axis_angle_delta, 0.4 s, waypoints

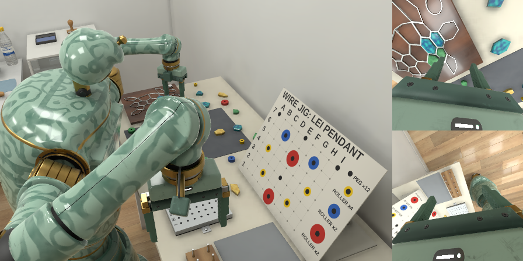R 419 -399 314, 0 1 -100, -97 -26 -1, 110. L 299 529 64, 1 0 -100, 91 -41 1, 62. Base. Camera 473 -843 812, -6 83 -56, 100 3 -5

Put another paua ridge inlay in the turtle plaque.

right position: 0.0 0.0 0.0
left position: 11.8 0.2 -1.7; rotation: -0.01 -0.04 1.00 10.0
base: 0.0 0.0 0.0
